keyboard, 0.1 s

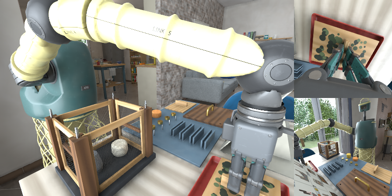R 190 258 223, 0 100 0, -66 0 -75, 9. Base. Camera 328, -1 29 96, 100 3 0

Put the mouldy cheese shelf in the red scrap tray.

> f7 x9
